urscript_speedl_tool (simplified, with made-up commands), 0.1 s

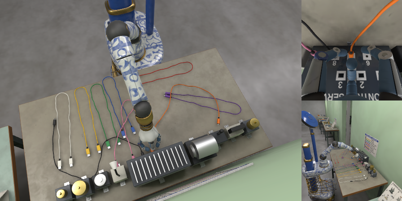R 32 1037 192, 19 84 -52, 96 -28 -10, 34, tips 0 -20 141, 29 17 147, 18 -10 95. Base. Camera 1086, 2 92 40, 100 -2 0

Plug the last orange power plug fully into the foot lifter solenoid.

speedl(in_tool([-0.003, 0.000, -0.044, 0.00, 0.00, 0.00]), a=5)
rq_move(194)
set_thumb([0.000, 0.000, 0.000])
set_index([0.000, 0.000, 0.000])
set_middle([0.000, 0.000, 0.000])
set_base([0.000, 0.000, 0.00])
